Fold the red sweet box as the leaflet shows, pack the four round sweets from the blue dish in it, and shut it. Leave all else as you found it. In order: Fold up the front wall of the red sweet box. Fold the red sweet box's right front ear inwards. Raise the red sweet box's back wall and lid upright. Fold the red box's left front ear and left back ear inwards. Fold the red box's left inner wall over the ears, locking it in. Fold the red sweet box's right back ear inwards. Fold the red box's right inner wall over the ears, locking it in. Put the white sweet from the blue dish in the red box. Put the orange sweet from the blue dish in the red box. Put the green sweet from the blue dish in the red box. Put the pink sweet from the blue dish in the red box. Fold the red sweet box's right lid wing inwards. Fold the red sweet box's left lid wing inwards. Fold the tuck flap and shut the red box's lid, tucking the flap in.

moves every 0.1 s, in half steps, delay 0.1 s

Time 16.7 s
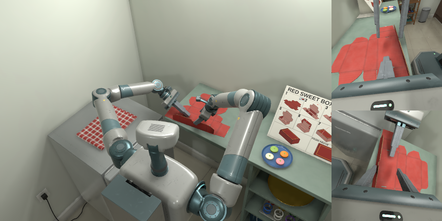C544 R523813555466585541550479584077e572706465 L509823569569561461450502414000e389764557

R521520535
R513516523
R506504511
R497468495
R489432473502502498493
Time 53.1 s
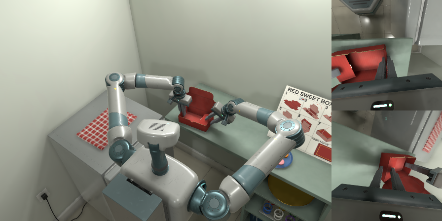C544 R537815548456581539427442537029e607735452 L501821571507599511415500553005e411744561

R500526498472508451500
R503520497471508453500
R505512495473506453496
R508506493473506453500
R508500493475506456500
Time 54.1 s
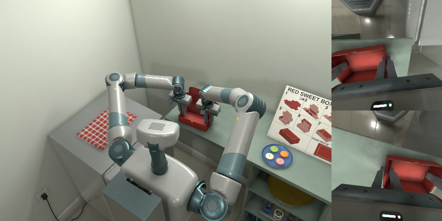C544 R537820548505599511415499553023e571717473 L501821571507599510415500553005e412743561

hold
hold
R496502499
R498514498
R501528496
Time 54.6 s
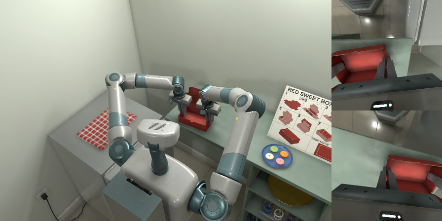C544 R538820547507599510415500553005e570716473 L500821571507599510415500553005e412744561

R501536496
R501542496
R501544496
hold
hold
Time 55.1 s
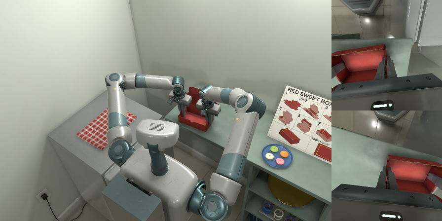C544 R538821547506599511415500552006e571717473 L500821571506599511415500552005e412744562

hold
hold
hold
hold
hold
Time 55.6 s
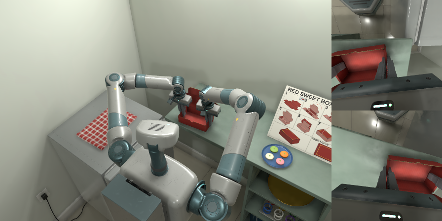C544 R538821548507599512415500552006e571717473 L500821571506599510415500552005e412744562

R501518496
R501504496498500502518 L502500498500502500517
R501498496
R500484498500500502506 L500496498500500500504
R497456495 L497480493
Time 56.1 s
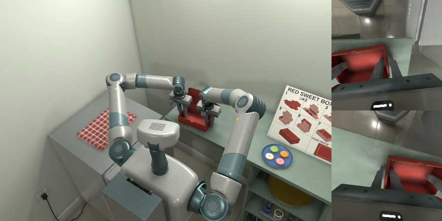C544 R538823548506599510415500552029e571718473 L501822572506599510415500553024e412744562

R497440493 L498462491
R497430495e495470487 L499436494
R503428495502500498522 L499420496498498500500
R520434482512502492500 L493432496490488498500
R541446462521504486500 L485458495480478496503
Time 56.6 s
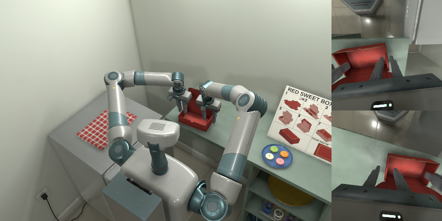C544 R538811547506599511415499552051e571713470 L500813571507599510415501552024e411740561

R569464437519512488500 L479484493471468494500
R587484419512520492500e543444425 L477496493467464493500
R602498410505528497500e557464426 L475502494465462492500
R609506405502534498500e575486428 L477502495465460492500
R609508403500538500500e593510428 L476500497467460493500
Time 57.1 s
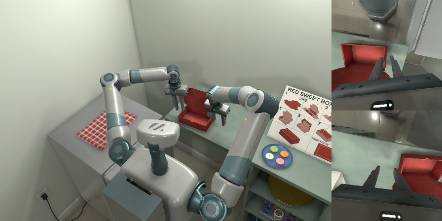C544 R553806535514597519421499561051e577700457 L496810570511599492406513531027e406742560

R610508401498540500500e604524426 L477500495467460493500
R610506401498542500500e609538423 L477500495467460493500
R610506401498542500500e599536419 L479500495465460490503
R609506403500542500500e598544415 L478498497465462490500
R607506403500542500500e589542413 L478498497465462490506
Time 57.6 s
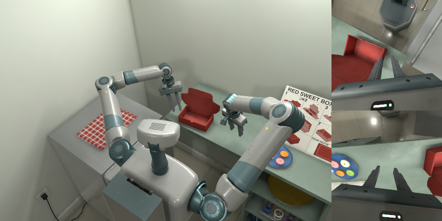C544 R574808516519597515440499580051e596703441 L492810570521594474402522501030e398746559

R608506401500542500500e589552409 L480502500467462493500
R610506401498544500500e578546406 L485506501467462493513
R610506401498544500500e574552404 L489512502467460493500
R609508403498542500500e566554402 L493518503465460492512
R607520405498538498500e562558405 L495520505465460492500
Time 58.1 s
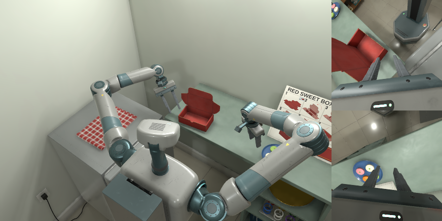C544 R595809498522597509466499594051e613711422 L488811570534585460407523470060e390752557

R599532411500530498500e561574409 L497522505465462490513
R572534434500520498500e547566434 L498522508467460491500
R541528462 L499522506469462491500
L499514506477472495500
hold
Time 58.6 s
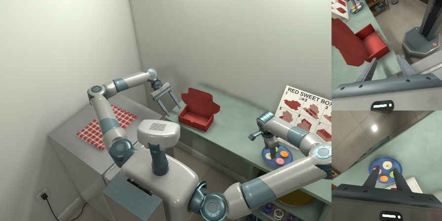C544 R610814484523597505482499598051e624723405 L488816572550573453420518442074e384758555

hold
hold
L501498496
hold
hold
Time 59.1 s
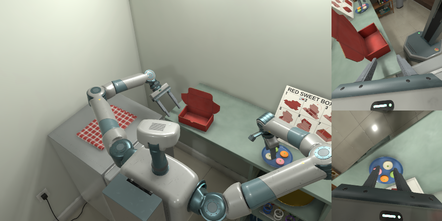C544 R610815484524597505482499598051e624724405 L488817572553570452423516438074e383760554

hold
R498516500
R496532501498498502500
R496544501
R498542502
R498532500
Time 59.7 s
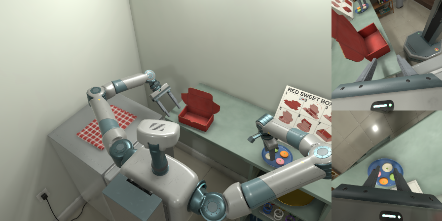C544 R610819485523597504481500598051e625726407 L488817572553570453423516438074e383760554

R500520498
hold
hold
hold
R498498498500500500497
